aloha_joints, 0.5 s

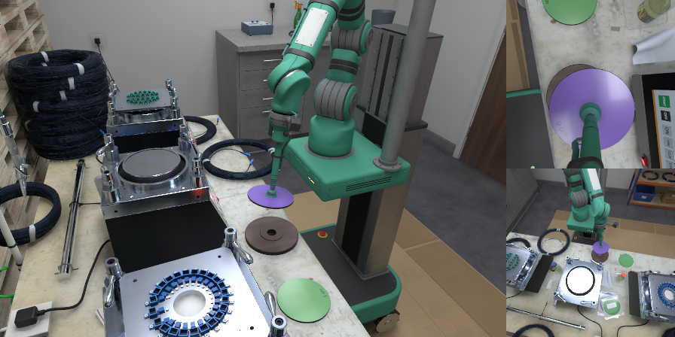R joints -37 -22 37 116 -12 44 115, 388 232 142, 15 11 -98, 99 1 16, 0. Torso joints 498. Camera 703 952 709, -29 -80 -52, -94 34 1
[-0.640, -0.383, 0.646, 2.022, -0.212, 0.761, 2.000, 0.00, 0.498]

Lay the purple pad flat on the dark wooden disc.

[-0.646, -0.140, 0.770, 1.902, -0.158, 0.646, 2.013, 0.00, 0.498]
